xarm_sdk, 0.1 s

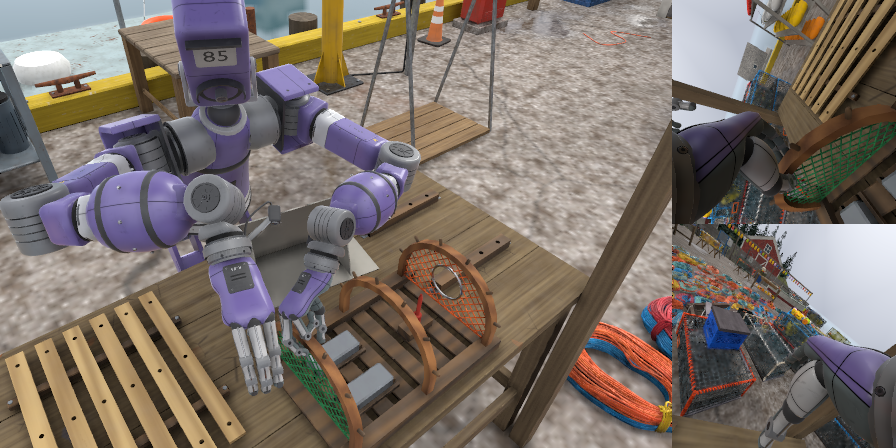R 632 -243 385, 25 -10 -96, 93 -26 27, 96, tips 15 -12 123, 21 106 124, 4 106 125, -13 107 122. L 553 -104 210, 48 -3 -87, 0 100 -3, 26, tips 14 -25 124, 23 -66 125, 6 -67 126, -11 -42 57. Base. Camera 1006 -425 962, -59 49 -64, 62 78 2
right.set_servo_cartesian([632.5, -242.9, 384.8, 164.4, 1.4, 74.1])
right.set_gripper_position(850)
right.move_thumb(15.1, -12.1, 123.1)
right.move_index(21.1, 105.7, 124.2)
right.move_middle(4.0, 106.4, 125.3)
right.move_ring(-12.5, 106.7, 121.6)
left.set_servo_cartesian([553.4, -103.8, 210.4, -178.2, 28.9, -179.2])
left.set_gripper_position(231)
left.move_thumb(14.1, -25.4, 124.5)
left.move_index(23.2, -66.0, 125.2)
left.move_middle(6.3, -66.9, 126.1)
left.move_ring(-10.7, -42.3, 56.8)
base.move(0.0, 0.0, 0.0)

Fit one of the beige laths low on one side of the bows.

right.move_thumb(14.9, -12.0, 123.1)
right.move_index(21.1, 105.6, 124.3)
right.move_ring(-12.6, 106.7, 121.6)
left.set_gripper_position(298)
left.move_thumb(14.7, -22.6, 124.4)
left.move_index(23.3, -70.5, 125.2)
left.move_middle(6.2, -70.6, 125.7)
left.move_ring(-9.7, -39.9, 63.0)
base.move(0.0, 0.1, 0.0)
